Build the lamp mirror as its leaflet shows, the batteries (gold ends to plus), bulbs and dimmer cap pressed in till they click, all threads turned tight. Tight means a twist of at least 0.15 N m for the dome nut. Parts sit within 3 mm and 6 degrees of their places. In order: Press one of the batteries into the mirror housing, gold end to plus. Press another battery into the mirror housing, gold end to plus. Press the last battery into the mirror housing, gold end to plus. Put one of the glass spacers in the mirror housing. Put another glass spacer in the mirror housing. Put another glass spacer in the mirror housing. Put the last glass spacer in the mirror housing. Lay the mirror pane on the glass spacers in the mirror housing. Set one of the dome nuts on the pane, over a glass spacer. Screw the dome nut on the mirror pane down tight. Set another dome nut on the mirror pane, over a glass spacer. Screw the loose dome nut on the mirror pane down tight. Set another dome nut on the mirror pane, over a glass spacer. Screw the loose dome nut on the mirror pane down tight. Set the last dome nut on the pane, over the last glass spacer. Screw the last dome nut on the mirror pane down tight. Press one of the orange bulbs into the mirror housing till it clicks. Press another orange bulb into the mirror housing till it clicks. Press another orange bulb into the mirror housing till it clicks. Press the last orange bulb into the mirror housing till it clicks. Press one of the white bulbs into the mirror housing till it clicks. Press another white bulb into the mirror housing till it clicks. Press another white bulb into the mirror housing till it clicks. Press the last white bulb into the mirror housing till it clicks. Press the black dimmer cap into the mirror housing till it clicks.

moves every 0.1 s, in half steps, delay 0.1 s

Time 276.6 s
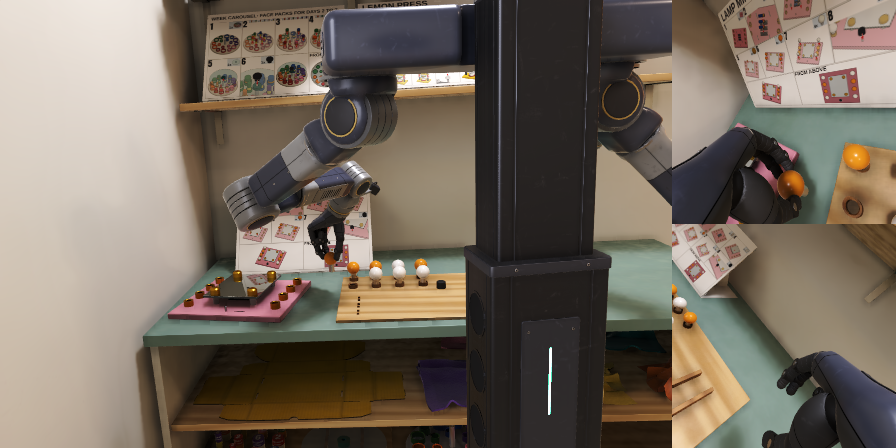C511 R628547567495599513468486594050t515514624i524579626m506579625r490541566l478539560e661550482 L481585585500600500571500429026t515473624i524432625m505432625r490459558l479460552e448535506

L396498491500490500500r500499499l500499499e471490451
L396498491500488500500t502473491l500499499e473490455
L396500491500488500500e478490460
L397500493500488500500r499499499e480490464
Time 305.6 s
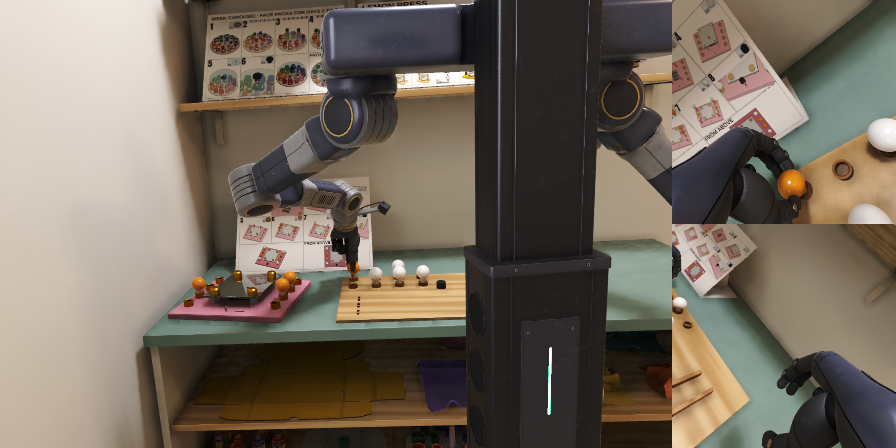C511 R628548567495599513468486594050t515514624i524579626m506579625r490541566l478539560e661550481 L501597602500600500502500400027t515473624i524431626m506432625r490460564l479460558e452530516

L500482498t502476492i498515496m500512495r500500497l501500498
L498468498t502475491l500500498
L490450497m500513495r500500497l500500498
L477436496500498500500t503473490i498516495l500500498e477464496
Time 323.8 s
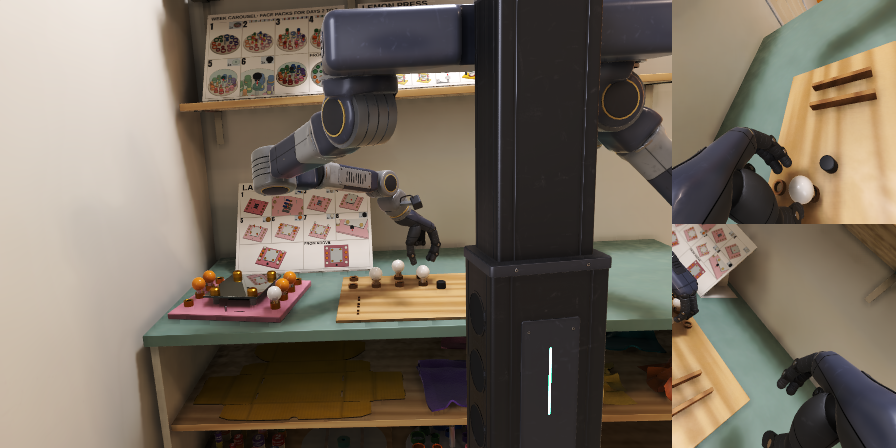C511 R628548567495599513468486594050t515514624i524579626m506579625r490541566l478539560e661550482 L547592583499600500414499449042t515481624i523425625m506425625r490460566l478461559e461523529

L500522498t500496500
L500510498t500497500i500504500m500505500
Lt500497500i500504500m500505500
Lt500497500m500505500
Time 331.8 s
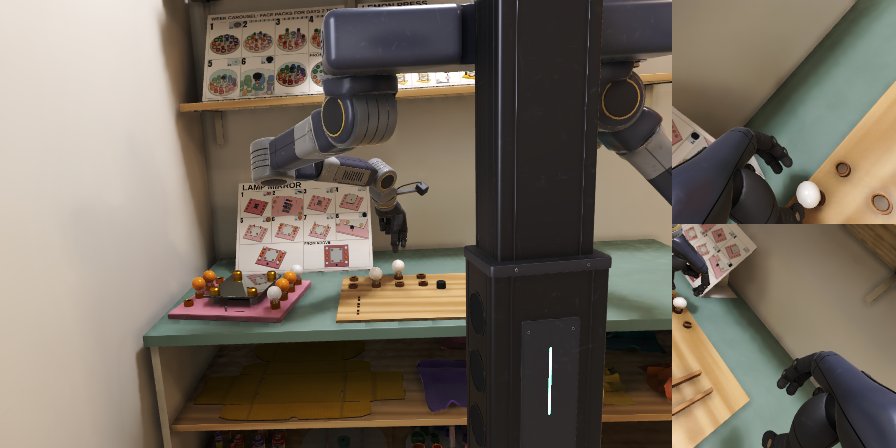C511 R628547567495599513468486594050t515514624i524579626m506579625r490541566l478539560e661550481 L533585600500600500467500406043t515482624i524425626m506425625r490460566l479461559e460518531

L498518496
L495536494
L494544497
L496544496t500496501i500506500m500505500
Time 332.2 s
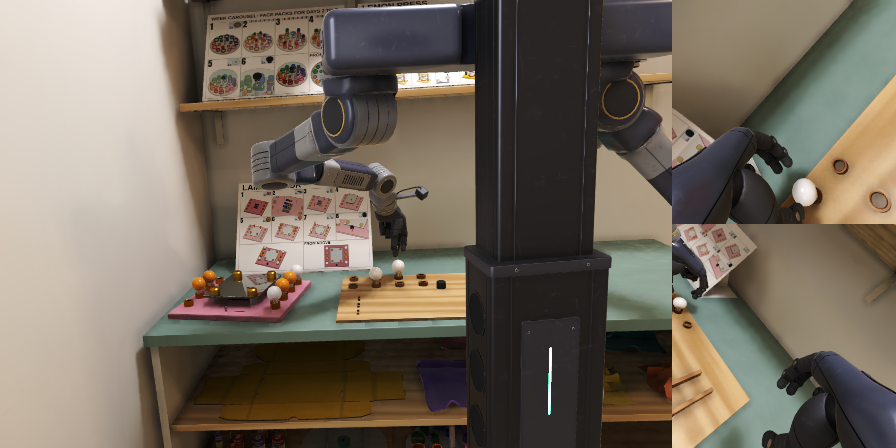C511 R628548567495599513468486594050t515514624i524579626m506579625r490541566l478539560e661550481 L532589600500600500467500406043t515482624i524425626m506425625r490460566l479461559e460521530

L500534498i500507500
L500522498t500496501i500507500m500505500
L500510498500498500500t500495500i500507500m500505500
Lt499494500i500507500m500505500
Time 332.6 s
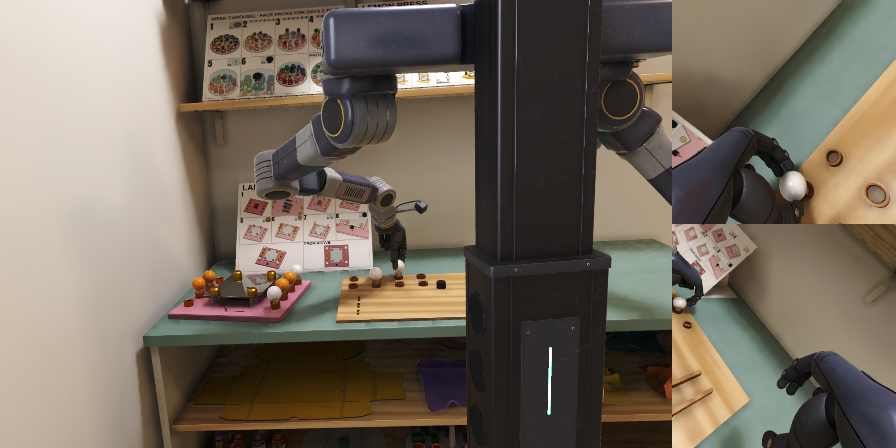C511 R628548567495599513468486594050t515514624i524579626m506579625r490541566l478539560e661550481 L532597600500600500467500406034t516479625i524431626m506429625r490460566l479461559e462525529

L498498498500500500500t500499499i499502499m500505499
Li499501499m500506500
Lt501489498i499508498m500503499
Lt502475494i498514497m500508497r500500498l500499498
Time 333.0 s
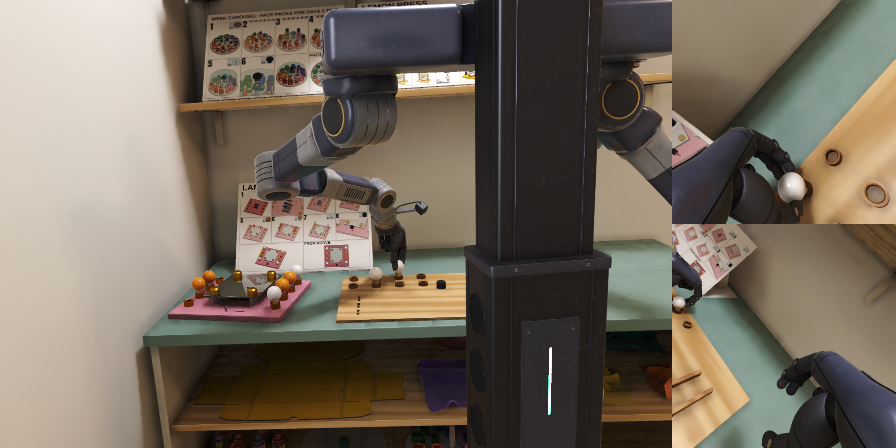C511 R628548567495599513468486594050t515514624i524579626m506579625r490541566l478539560e661550481 L532597600500600500467500405030t515479625i524433626m506434625r490460566l479461559e462525529

Lt502470491i498516495m500510495r500500497l501500497
L500494498e501490506
L500482498i498516495m499511495r500500497l501499498
L498470498r500500497l500500498
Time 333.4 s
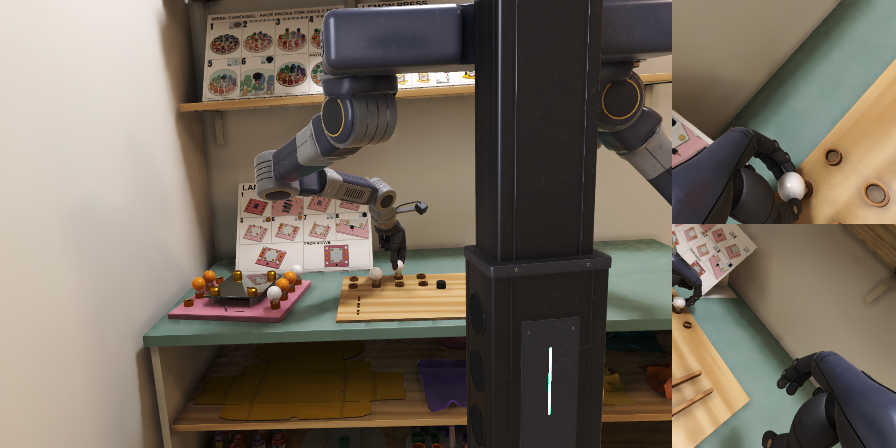C511 R628548567495599513468486594050t515514624i524579626m506579625r490541566l478539560e661550481 L532597600500600500467500405027t514476624i524435626m507434625r490460563l479461557e462525529

L482454500500496500500t504473492i497516495l500500498
L464446500500492500500r500500497l500500498
L434458503500484500500e464476480
L408476504500478500500r500499497l500499498e456482468
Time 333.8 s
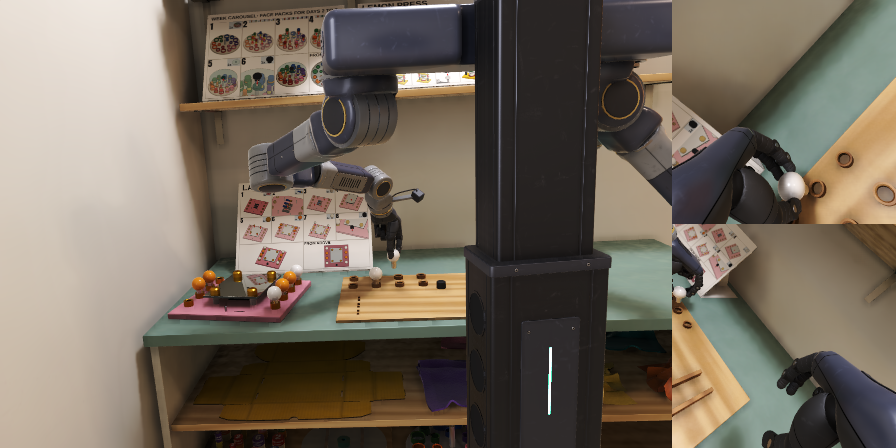C511 R628548568495599513468486594050t515514624i524579626m506579625r490541566l478539560e661550481 L528588600500600500470500405026t514476624i525435626m506435625r491460560l479460554e458520528

L396488505500474500500t504471490i497517494m500512495l500499498e458490462
L394496505500474500500e462494460
L394500507500474500500r499499499l500499499e468496463
L394500507500474500500t504471491r499499499l500499499e472498465
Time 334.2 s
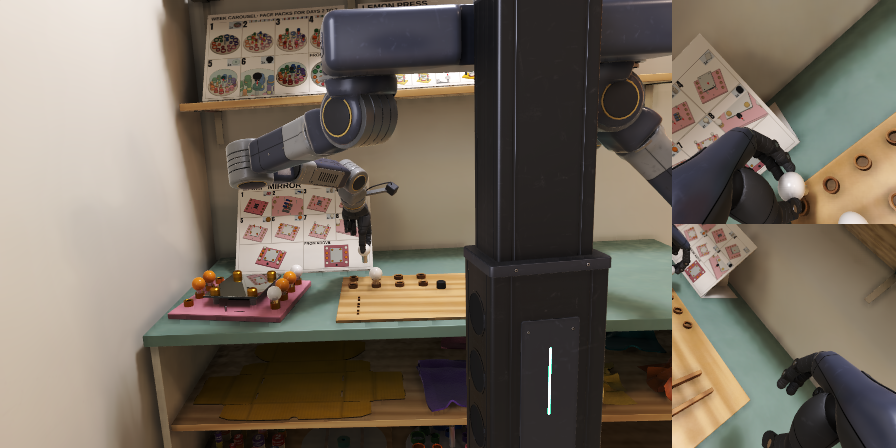C511 R628547567495599513468486594050t515514624i524579626m506579625r490541566l478539560e661550482 L504585602500600500491500400026t514476624i525435626m506435625r491459557l479459552e447517518

L396498505500474500500e474498464
L396498505500472500500e479496470
L396498505500472500500r500498499e483496476
L394498507500474502500e486496477
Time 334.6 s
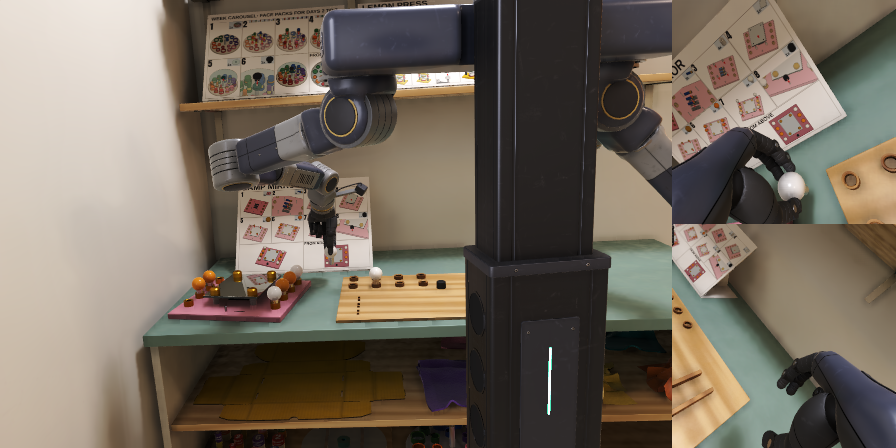C511 R628547567495599513468486594050t515514624i524579626m506579625r490541566l478539560e661550482 L483585603500600500509500400026t514476625i525435626m506435625r490458556l478458551e443517512

L394498507500474502500e488496479
L396500505500474500500e490496485
L396498505500474500500e493498489
L398498507500474500500e497498494
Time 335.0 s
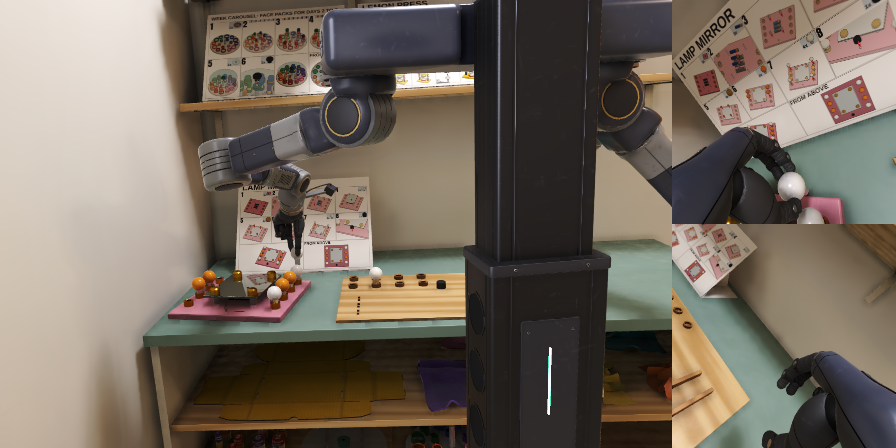C511 R628548567495599513468486594050t515514624i524579626m506579625r490541566l478539560e661550481 L460585605500600500529500404026t514476625i525435626m506435625r490457556l478458551e439516507

L396498507500474502500e500498500
L396498507500474502500t505470490i497518494e502498504
L398498505500474500500t505468489i497519494m500513495e505500510
L398498505500474500500t505466487i496520493m500514494e508498517
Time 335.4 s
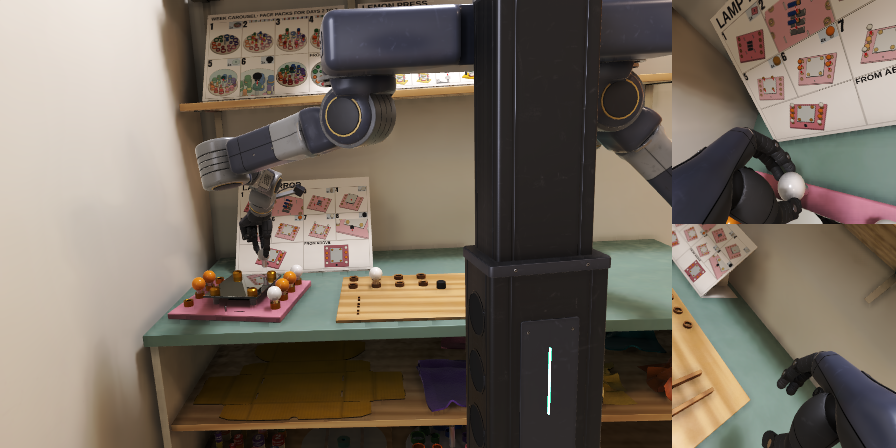C511 R628548567495599513468486594050t515514624i524579626m506579625r490541566l478539560e661550481 L437585606500600500547500412026t514476625i525435626m506435625r490457556l478458551e439516506

L396500505500474502500t505465487i496521493e513500525
L400502506502476502500t505463485i496521492m499515493e517500532
L420510506502482502500
L444516504
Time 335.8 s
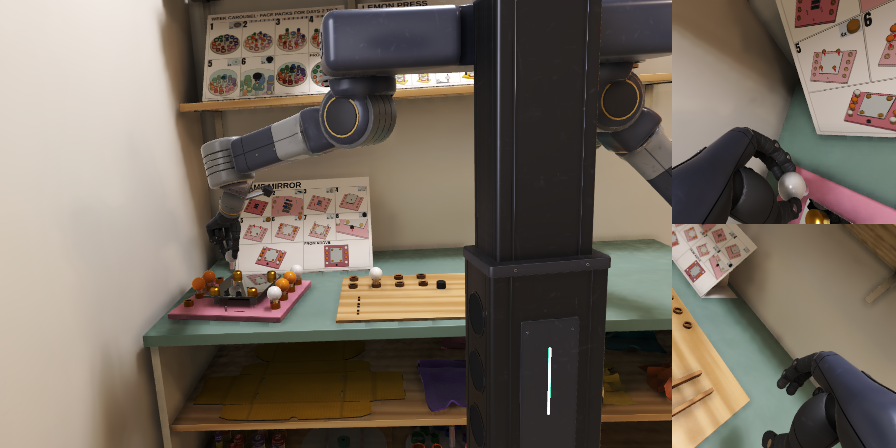C511 R628547567495599513468486594050t515514624i524579626m506579625r490541566l478539560e661550482 L414585608500600500563499423026t515475624i525435626m506435625r490457556l478458551e442515511

L474512499500498502500
L494502497
hold
hold
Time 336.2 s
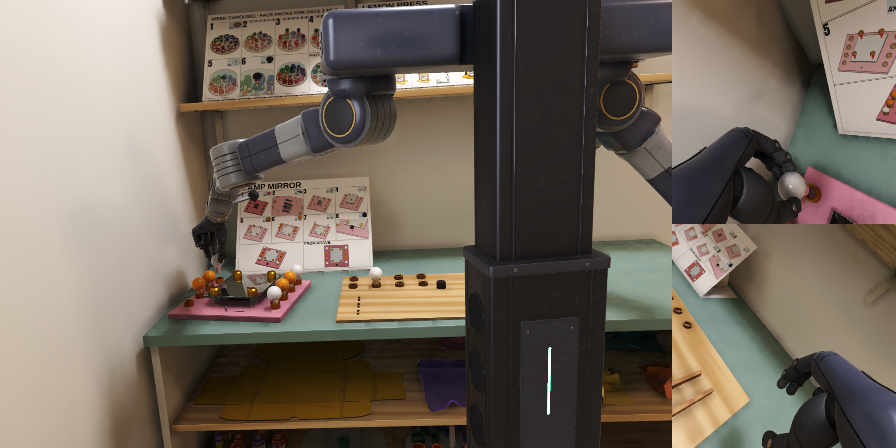C511 R628547567496599513468486594050t515514624i524579626m506579625r490541566l478539560e661550481 L406588608500600500566500425025t514475624i526435626m506435625r490457556l478458551e444517515

hold
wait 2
L504498500t506464486i495522492
hold
hold
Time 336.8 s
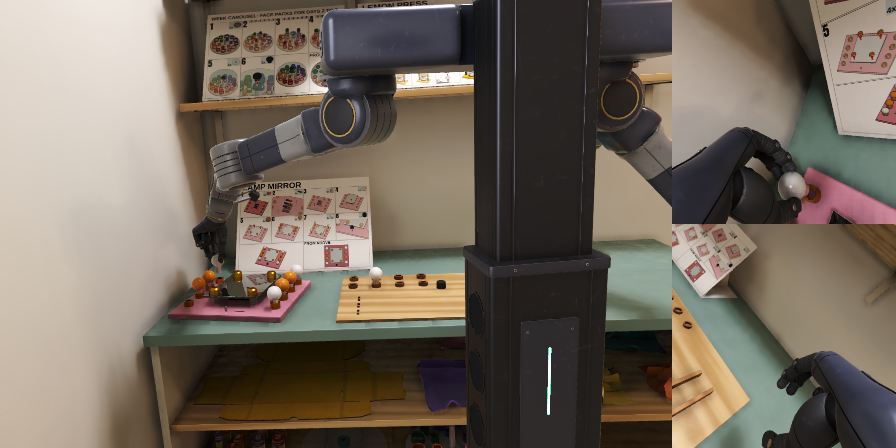C511 R628547567495599513468486594050t515514624i524579626m506579625r490541566l478539560e661550481 L406588609499600500566500425025t514475624i526435626m506435625r490457556l478458551e444517515

hold
L500510498498500496500
L500522498493500495500
L502522498
L502514498
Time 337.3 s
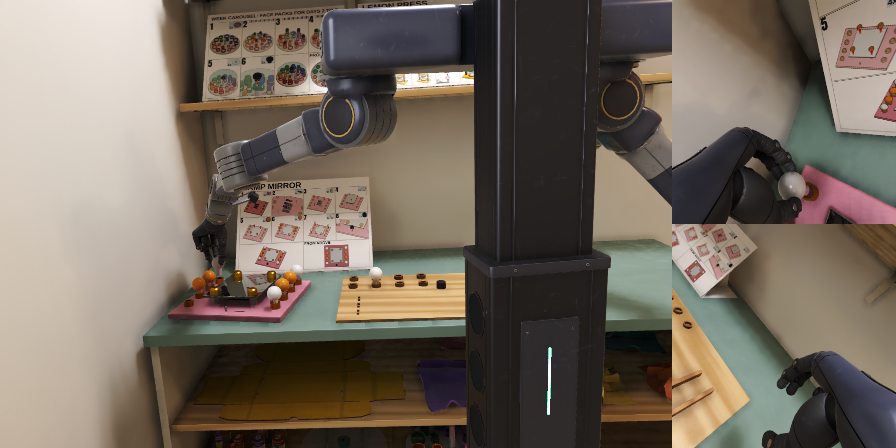C511 R628547567496599513468486594050t515514624i524579626m506579625r490541566l478539560e661550481 L406590608502600497566497425025t515475624i526435626m506435625r490457556l478458551e447518517

L500508498500498500500
L502506498
L502504498
hold
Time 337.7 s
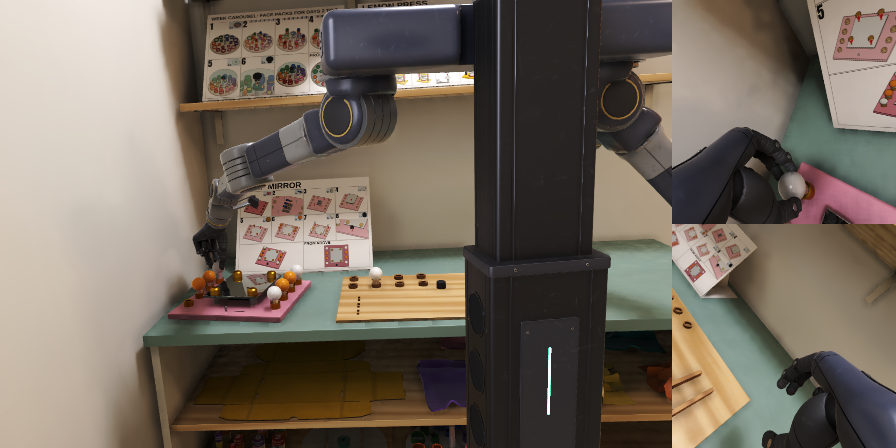C511 R628547567496599513468486594050t515514624i524579626m506579625r490541566l478539560e661550481 L406593608502600496567496426025t515475624i526435626m506435625r490457556l478458551e448519519

Lt507464486i494523491
hold
L502500496
L502506496
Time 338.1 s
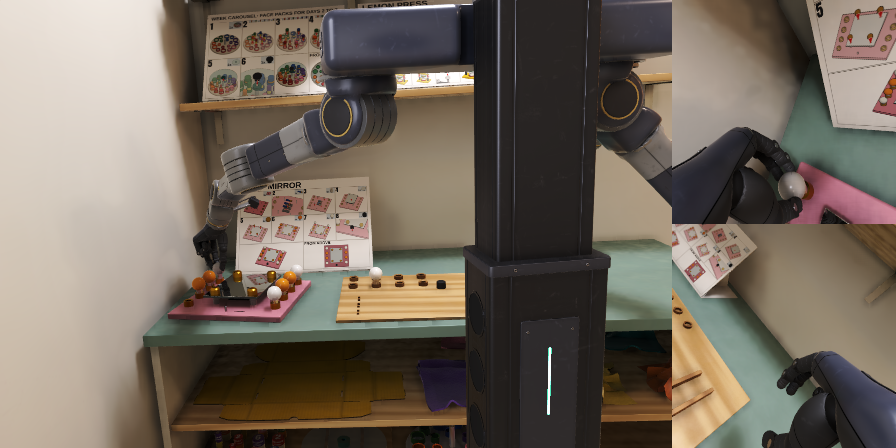C511 R628547567495599513468486594050t515514624i524579626m506579625r490541566l478539560e661550481 L406593609502600496567496426026t517476625i523434626m505436625r490457556l478458551e449520519

L502516496t503463485m501513494
L502518498
L502522496
L502530498t501463485i498523491
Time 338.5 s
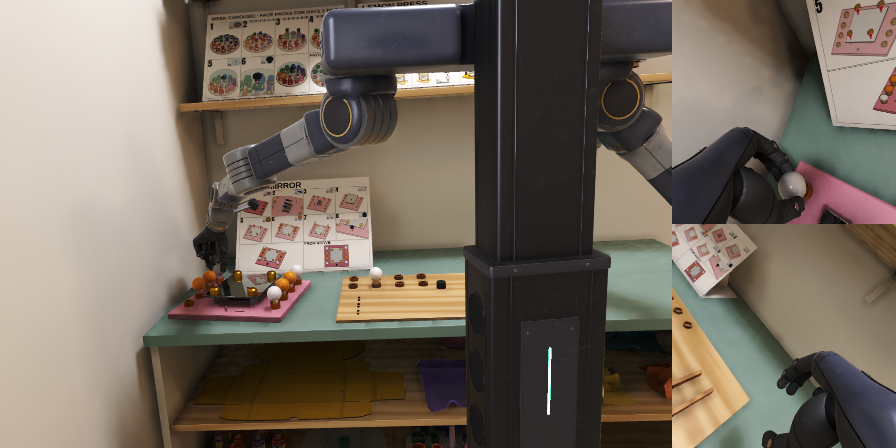C511 R628547567495599514468486594050t515514624i524579626m506579625r490541566l478539560e661550481 L406595609502600497567496426026t518476625i522434626m506436624r490457556l478458551e450520520

L502536496
Li499522492m499514494
hold
hold
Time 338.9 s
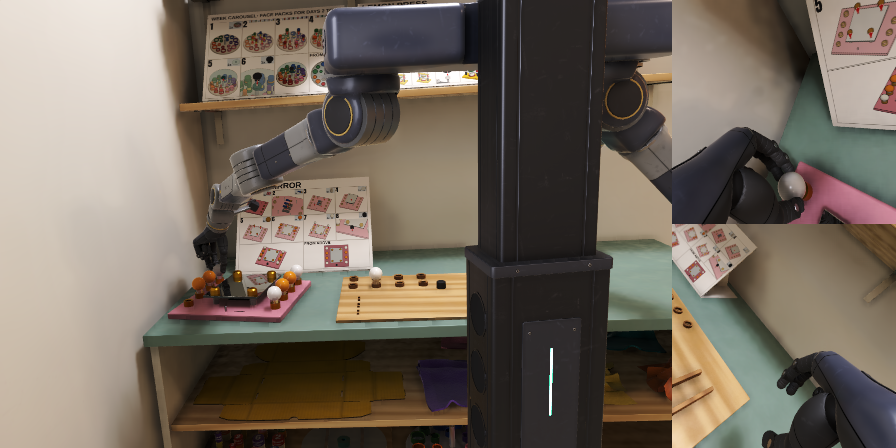C511 R629548567495599514468485594050t515514624i524579626m506579625r490541566l478539560e661550482 L406595609501600497567497426026t517476624i523435626m506436624r490457556l478458551e452521522

R513500509500496498500t500504500i500498500m500498500 L502518496t500480495i497511497m501507497
R534508515498492498500t501517498i499492499m500492499r500500498l501500498 L502504496t501500500i499500500m501500500
R550532517496482496500t500504500i500497500m500498500r500499500l501500500 L500500498t500502500i498498500m501499500
R560556518494474497500t501518497i500490499m500491498r500500498l501500498 L502496498t500503500i499497500m500497500
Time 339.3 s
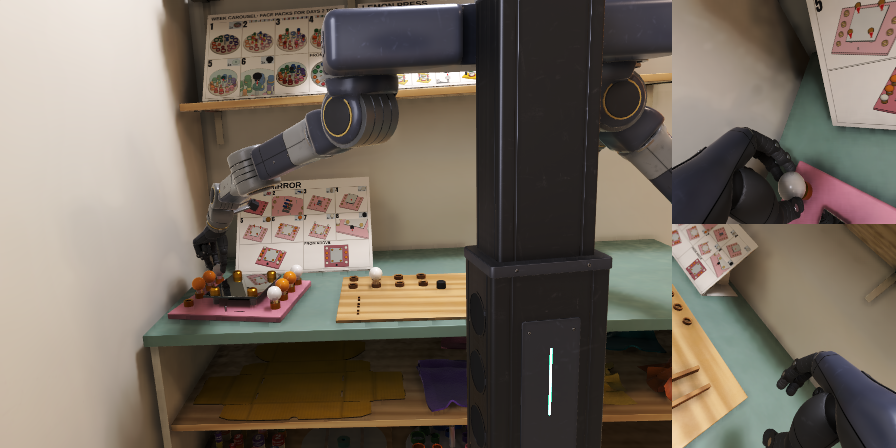C511 R634549569496599512463487592037t516523624i523575625m506575625r490541565l479539559e662550481 L406595609502600496567496426028t517478624i525434626m506435624r490457556l478458551e451521521

R564568517494470497500t499494501i501501501m500501501r500500501l500500501 L504492496t500503500i499496500m500496500
R564572515493470495500i500502500 L506484495500502500500t500506499i499491499m500492500r500501502l500501501
R562572516493470495500m500504501e516484514 L521468492502506500500t499503500i500493499m500492501r500504504l500500503
R562572518493470495500i500502500e519478524 L543454485502514500500t498501500i500496499m500495501r500501505l500501503e455476450
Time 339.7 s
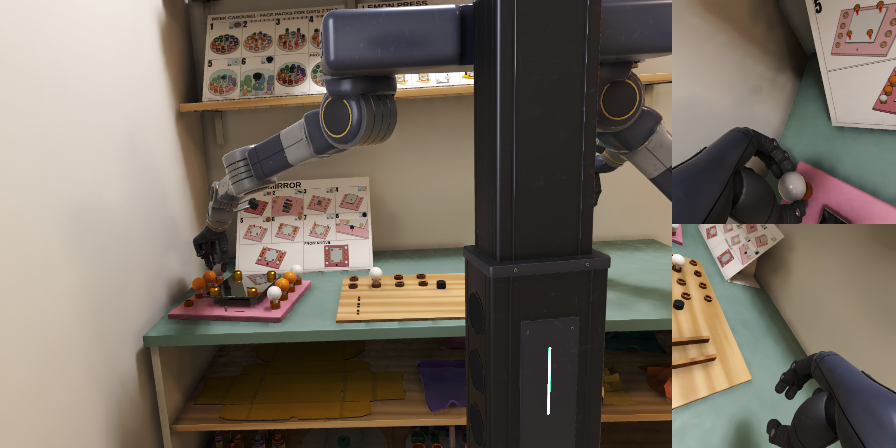C511 R646563573496600506445493583035t515523624i524573626m506574625r490540566l479539559e662549481 L406594609502600496566496425036t517481624i524429626m506431624r490457556l478458551e449520520

R562570518495470494500e518478534 L564454477502524500500t498498500r500501503l501502506e452476441
R558568516495472494500 L580458474504532500500r500499505e459486438
R550558513496482496500 L586464473504538498500l500500503e470494443
R537542510498492498500 L586468473504538498500l500500502e477494452
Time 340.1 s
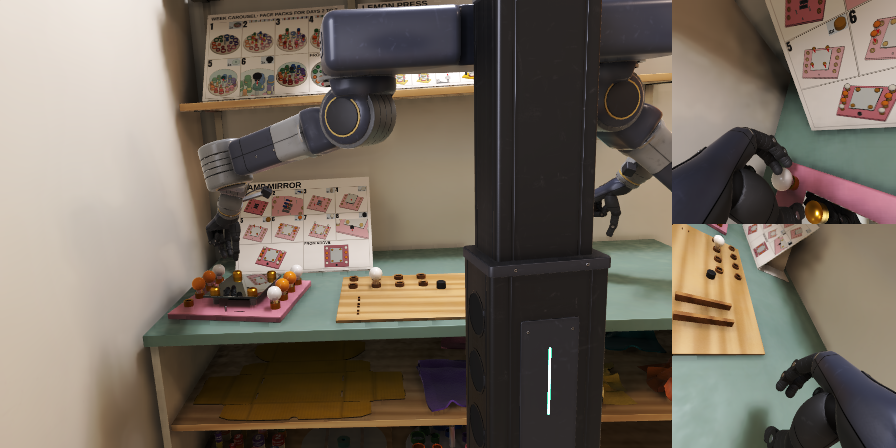C511 R660580578499600500427499568042t515519625i524575626m506575625r490540566l479539560e667544489 L422584604501600499550498413041t515482624i524425625m506426625r490459562l479461558e438516503

R521522504 L586470473504538498500r500500502e484498459
R506506499502500498500 L588470473504540498500e486496465
L587470471506540497500r500501501l501500501e489496469
L585472469504538498500r500501501e491498471
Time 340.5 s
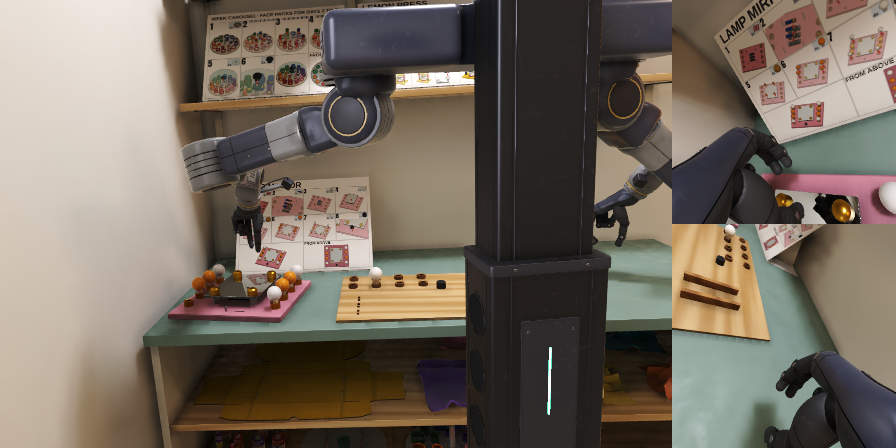C511 R664585579500600500425500566042t515519625i524575626m506575625r490540566l479539560e667543491 L438578600502600501526500404041t515481624i524425625m506426625r490459565l478461559e435515496

L583472463504538498500e493500473
L580470459504538498500e493498471
L576470454504538498500e493496469
L573470448504538498500e492496467
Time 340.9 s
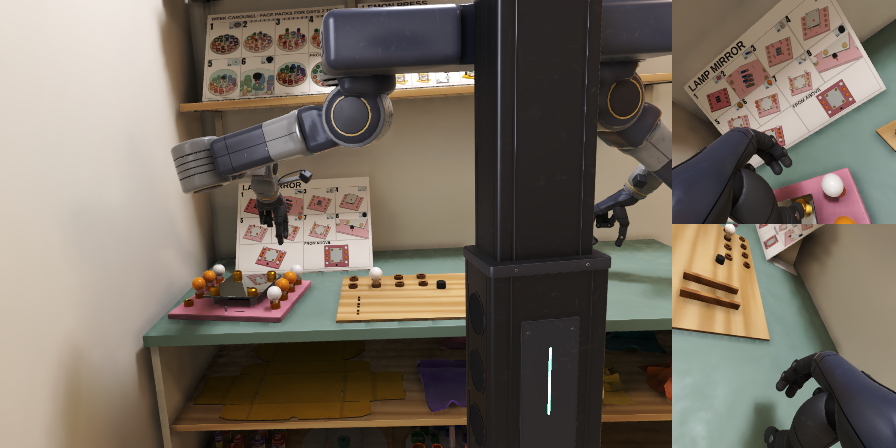C511 R664585579500600500425500567042t515519625i524575626m506575625r490540566l479539560e667543491 L457572592503600504498504400041t515481624i524425625m506426625r490460566l479461560e433514489

L568470441504538498500e494498464
L564470437504538498500e494494462
L559470433504538498500
L557472430504538498500
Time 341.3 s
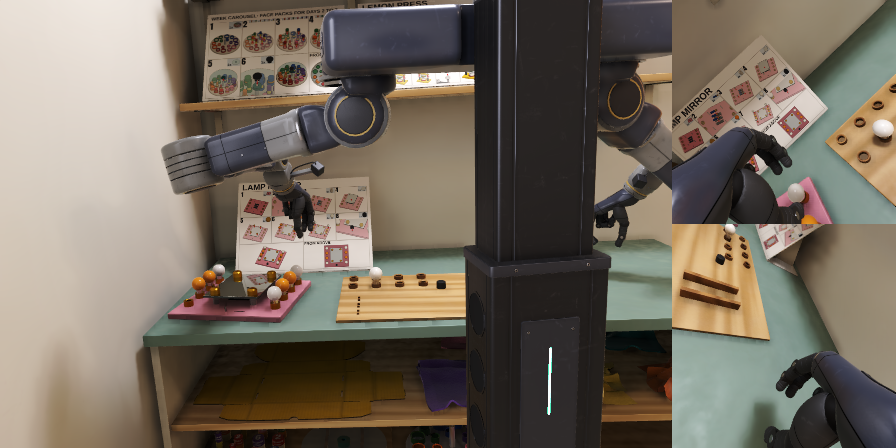C511 R664585579500600500425500567042t515519625i524575626m506575625r490540566l479539560e667543491 L472565580505600506470507405041t515481624i524425625m506426625r490460566l479461560e431513480

L553472428504538498500
L548472425504538500500
L548472423504538500500e502498458
L546472423504540498500e504500461
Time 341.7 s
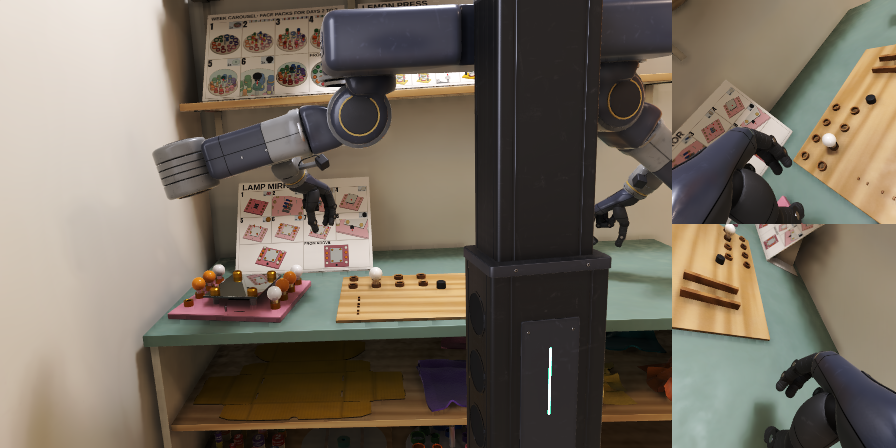C511 R664585579500600500425500567042t515519625i524575626m506575625r490540566l479539560e667543491 L484559564507599507444510418041t515481624i524425625m506426625r490460566l479461560e431514470

L546472423504540498500e506506465
L546472425504536498500e507506467
L545474427502528498500e505498469
L538478436500518498500
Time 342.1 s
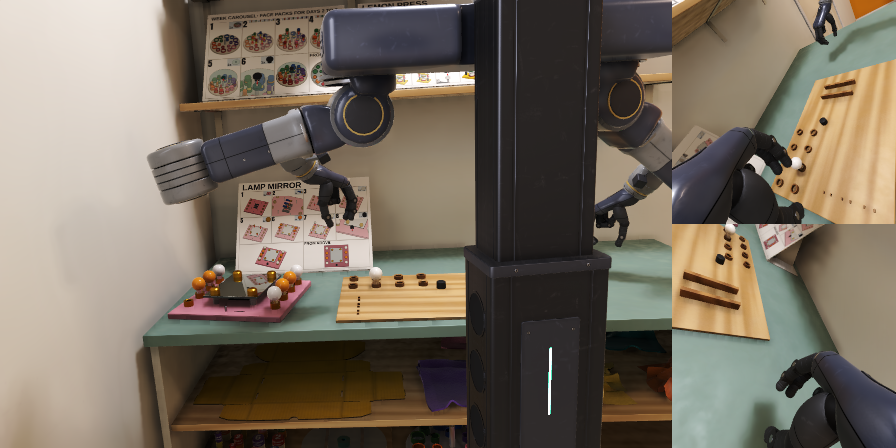C511 R664585579500600500425500567042t515519625i524575626m506575625r490540566l479539560e667543491 L495553548510599509423513438041t515481624i524425625m506426625r490460566l479461560e432514461

L522486461500508500500
hold
hold
hold
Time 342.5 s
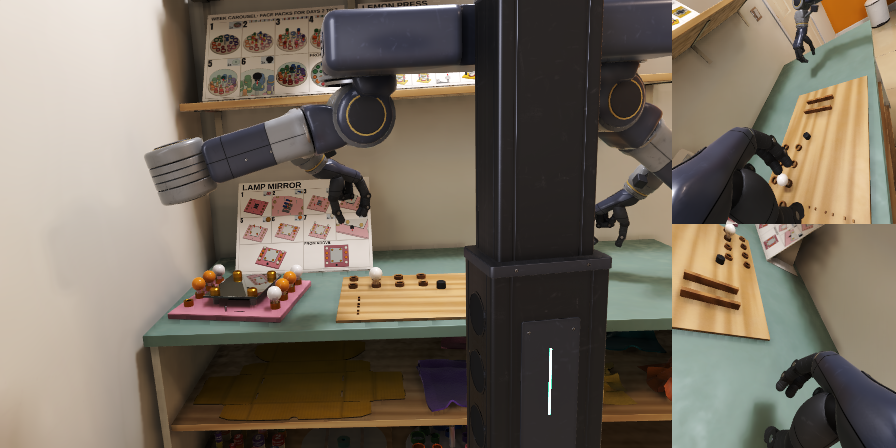C511 R664585578500600500425500567042t515519625i524575626m506575625r490540566l479539560e667543491 L501550539511599508418514444041t515481624i524425625m506426625r490460566l479461560e433514457

hold
hold
hold
L498500496
hold
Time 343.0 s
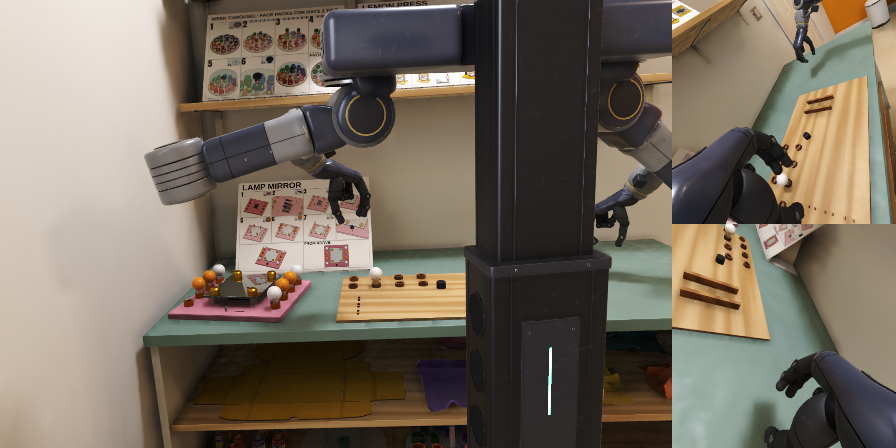C511 R664585579500600500425500567042t515519625i524575626m506575625r490540566l479539560e667543491 L500550539511599508418514444041t515481624i524425625m506426625r490460566l479461560e433514457

hold
hold
B500502503
B499507511
B497515524
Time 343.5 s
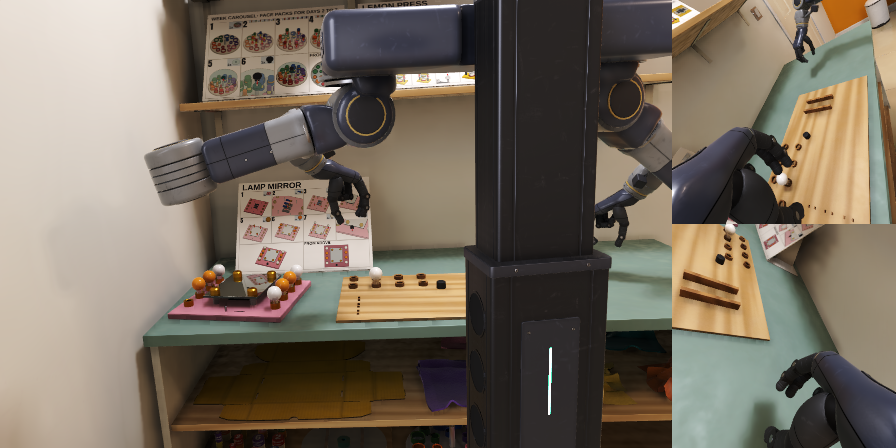C511 R664585579500600500425500566042t515519625i524575626m506575625r490540566l479539560e666543491 L500550539511599508418514444041t515481624i524425625m506426625r490460566l479461560e433514456

B495524536
B494531547
B493537556
B491541564
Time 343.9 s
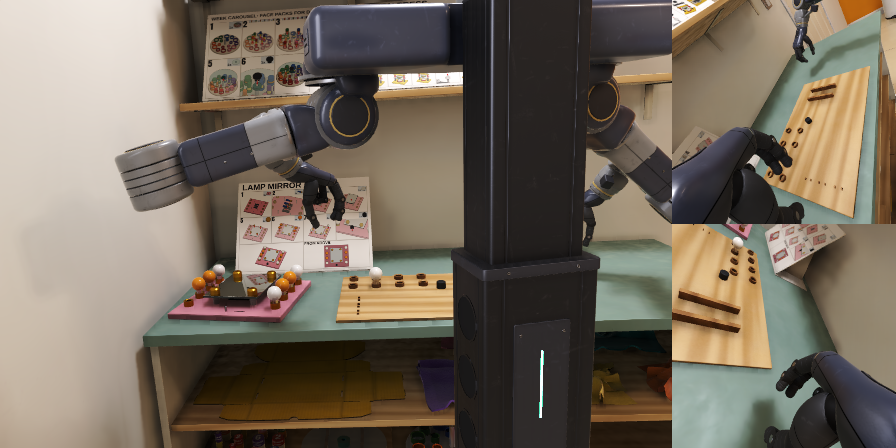C511 R636585588500600500417500556042t515519625i524575626m506575625r490540566l479539560e647544502 L479550528510599509426514434041t515481624i524425625m506426625r490460566l479461560e421514433

L500498498 B490545570
B489547574
B489548575
B489547574
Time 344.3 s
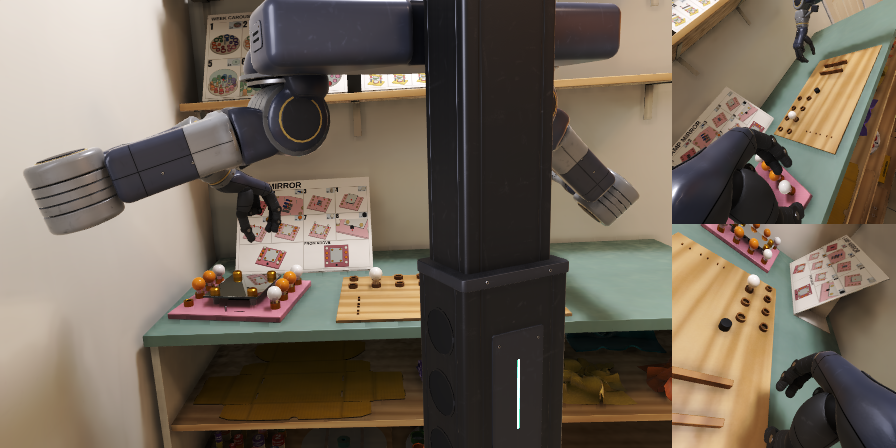C511 R594585595500600500408500540042t515519625i524575626m506575625r490540566l479539560e623543512 L450550506508599511440514421041t515481624i524425625m506426625r490460566l479461560e412514406

B490546571
B491542566
B492537559
B493532550
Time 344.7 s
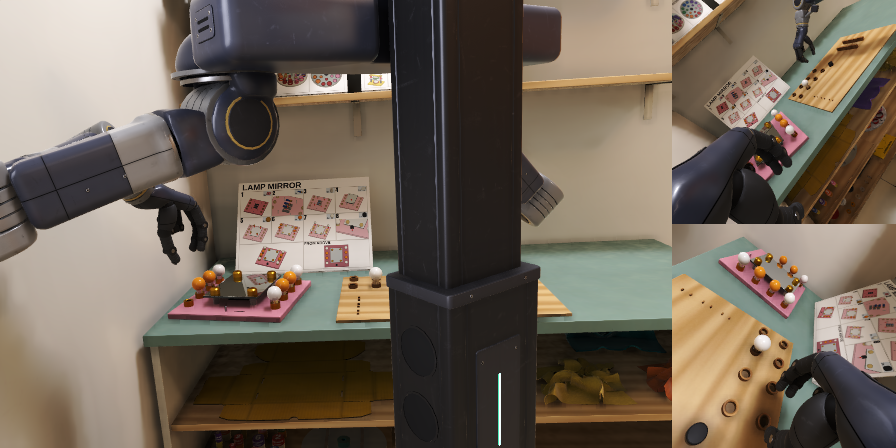C511 R543584592500600500402500519042t515519625i524575626m506576625r490540566l479539560e591543518 L422550474506599513458514410041t515481624i524425625m506426625r490460566l479461560e408514369

B495526539
B497518528
B498509515
hold
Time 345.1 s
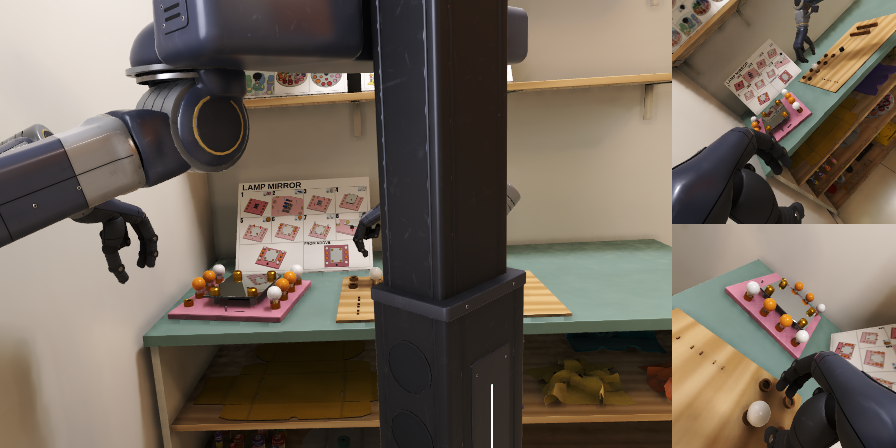C511 R515584585500600500400500506042t515519625i524575626m506576625r490540566l479539560e571543518 L410550453504599514470514406041t515481624i524425625m506426625r490460566l479461560e408514348

hold
hold
R500498498
hold
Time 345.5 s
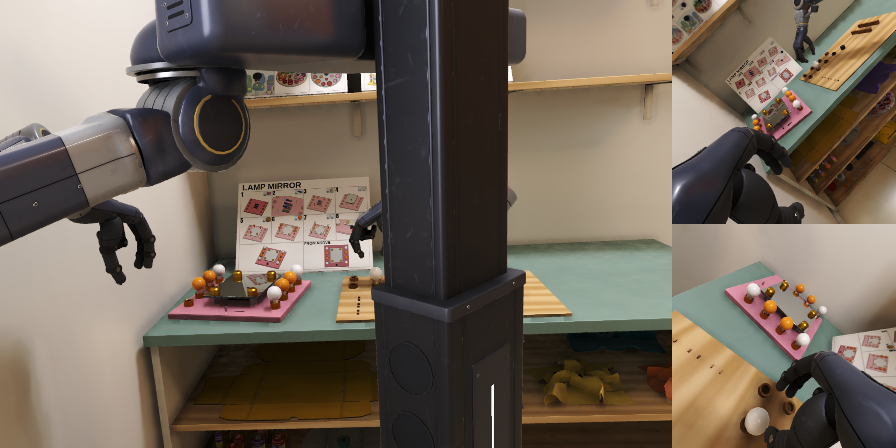C511 R514585586500600500400500506042t515519625i524575626m506576625r490540566l479539560e570543518 L410550453504599513470514405041t515481624i524425625m506426625r490460566l479461560e409514346

hold
hold
hold
R508518499
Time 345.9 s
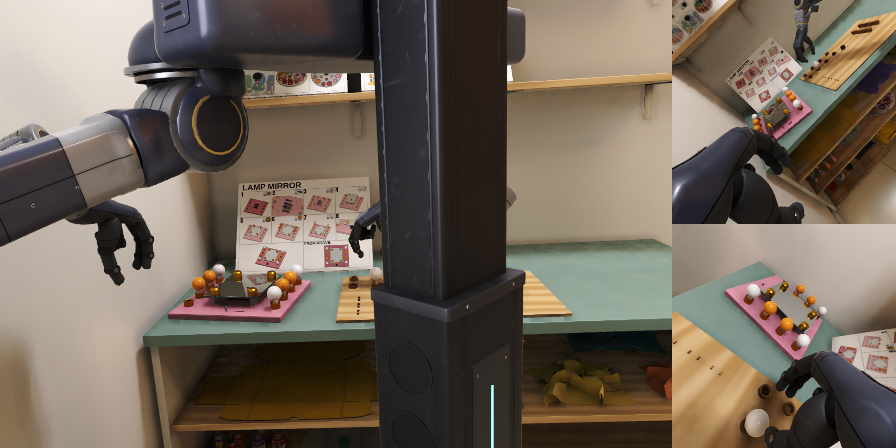C511 R514585586500600500400500506042t515519625i524575626m506576625r490540566l479539560e570543518 L410550452504599513470514405041t515481624i524425625m506426625r490460566l479461560e409514346

R514538497500502500500
R512546495
R506544497500502500500t500505500i500495500m500496500
R502536498t500506500i500494500m500495500
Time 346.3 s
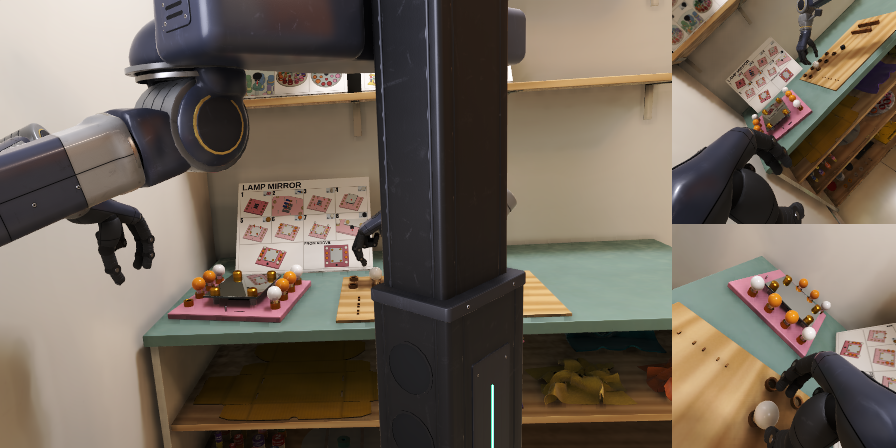C511 R516593585500600500400500507042t515519625i524575626m506575625r490540566l479539560e569547516 L410550453504599513470514405041t515481624i524425625m506426625r490460566l479461560e409514346

R502524498i500494500
Rt500505500i500494500m500495500
R500502498t500505500i500494500m500495500
Rt501500500i500499500m500495500
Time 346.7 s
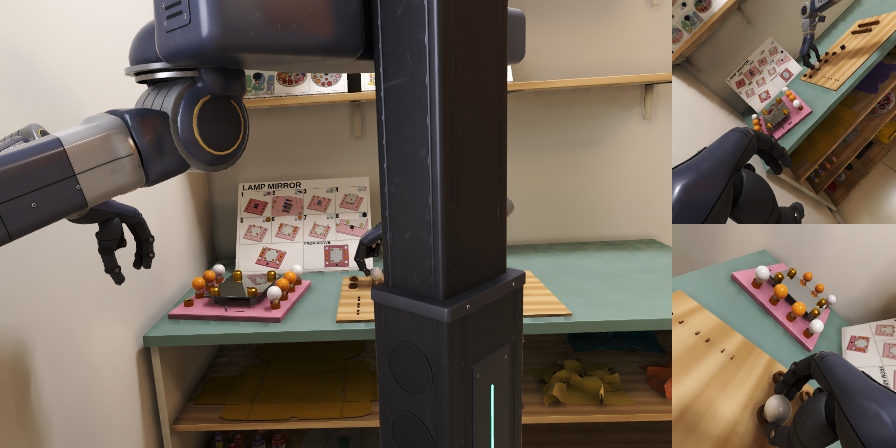C511 R516597585500600500400500507031t515524625i524569626m506570625r490540566l479539560e568548515 L410550453504599513470514405041t515481624i524425625m506426625r490460566l479461560e409514346

R502500498t501508498i499496499m500498499
Rt502522494i498490497m500492497r500500497l500500498
Rt503534487i498483494m499487494
R500498498t504535486i498482494m499485494r500500497l501500497
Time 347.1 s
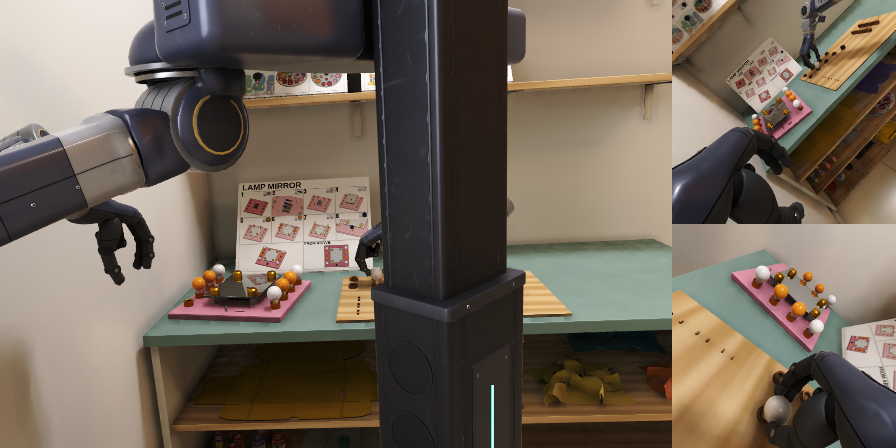C511 R516597585500600500400500507028t515525624i524568626m506569625r490540566l479539559e568548515 L410550453504599513470514405041t515481624i524425625m506426625r490460566l479461560e409514346

R500494500t504535486i498481494m499483493r500500497l501501497
R500482500r500500497
R500466498r500500497l500500498
R498446496500504500500r500500497l500500498e515484505
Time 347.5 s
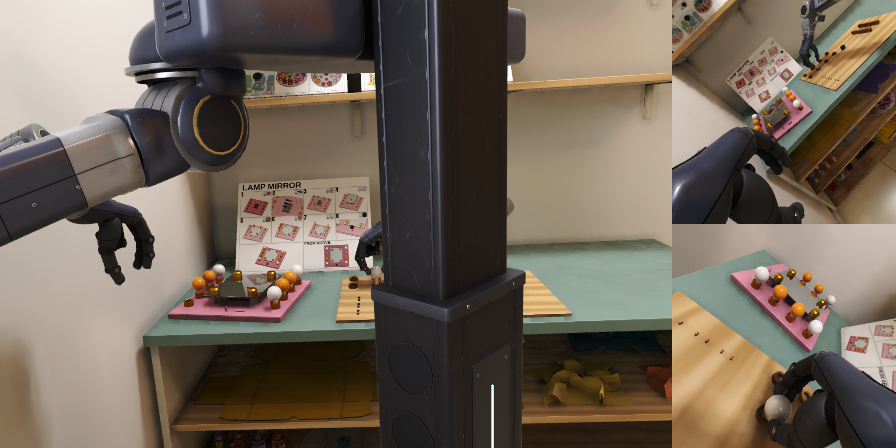C511 R516595585500600500400500507026t515527624i525567626m506568625r490540561l479540555e569547516 L410550453504599513470514405041t515481624i524425625m506426625r490460566l479461560e409514346

R487428495500508500500e517480508
R457430490500512500500r500501497l500501498
R424442486500518500500
R404466484500520500500
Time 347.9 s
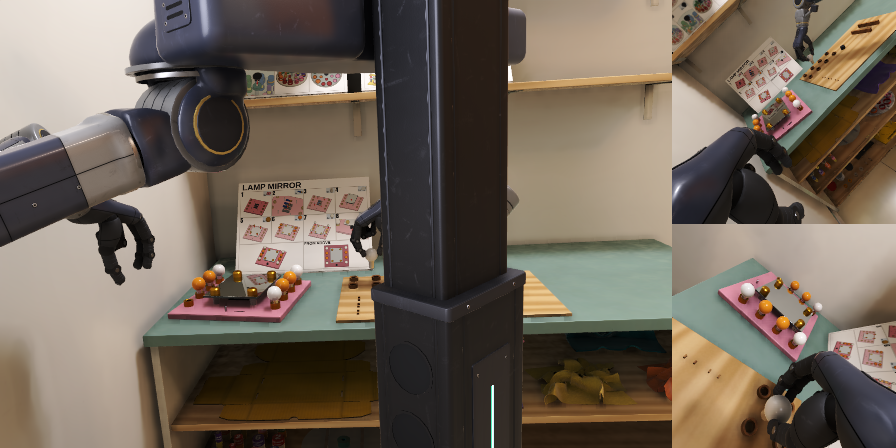C511 R509581584500600500401500515026t515527624i525567626m506568625r490541558l479540553e570544518 L410550453504599513470514405041t515481624i524425625m506426625r490460566l479461560e409514346

R395486481500522500500r499501499l500501498
R393496479500522502500e466508518
R393498479500522502500
R393498481500520502500r500501499
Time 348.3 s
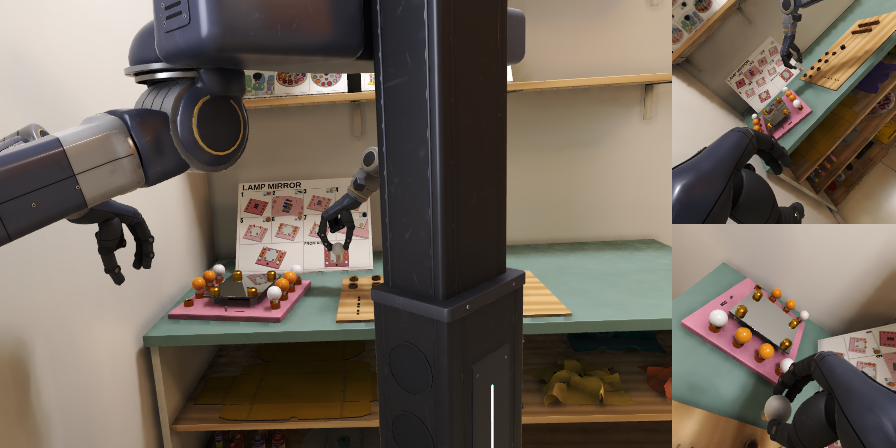C511 R489578581500600500404500529026t515527624i525567626m506568625r490542557l478541551e564546521 L410550453504599513470514405041t515481624i524425625m506426625r490460566l479461560e409514346

R393498481500520500500
R393498481502522500500
R393498479502522502500e437494533
R395498479500522502500e431490533
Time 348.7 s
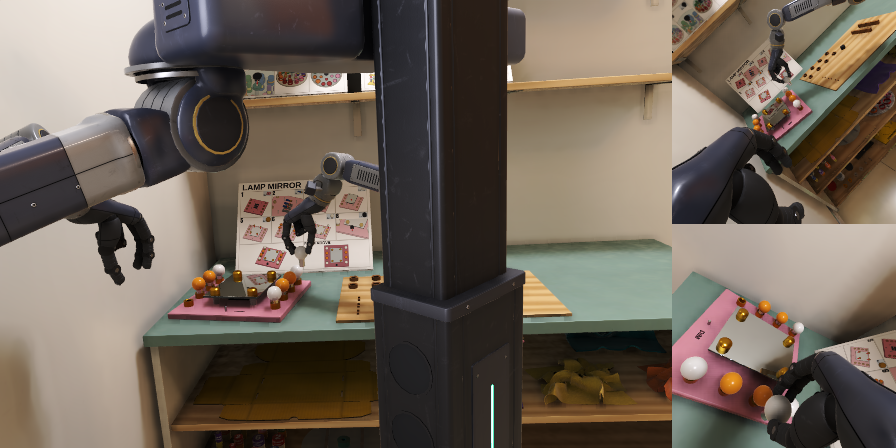C511 R465578577501600500410501544026t515527624i525567626m506568625r490542556l478542551e552546527 L410550453504599513470514405041t515481624i524425625m506426625r490460566l479461560e409514346

R395498481500522500500e423486530
R393498481500522502500e414484525
R393498481502522502500e410482520
R395498481502522500500e405478514
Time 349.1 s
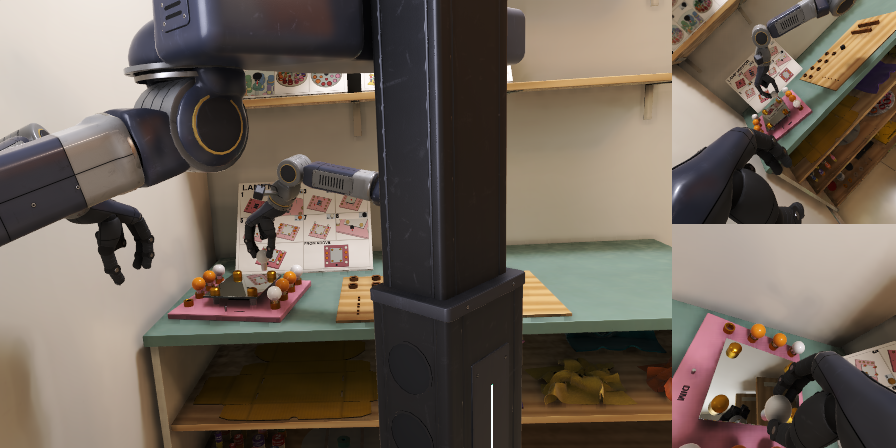C511 R441578573500600499418501558026t515527624i525567626m506568625r490542556l478542551e535543534 L410550453504599513470514405041t515481624i524425625m506426625r490460566l479461560e409514346

R395498481500522500500e398474509
R395498481500522502500i496481493e396470501
R395502481502520502500e392466491
R398512483502520502500
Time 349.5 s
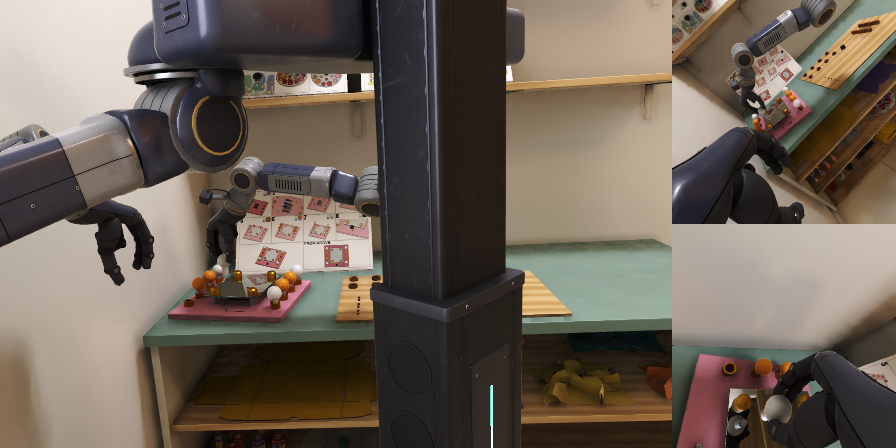C511 R417578568500600499429501570026t515527624i524567626m506568625r490542556l478542551e513537536 L410550452504599513470514405041t515481624i524425625m506426625r490460566l479461560e409514346

R406524484500520500500
R436540489500516500500
R471548495
R494534501500504502500
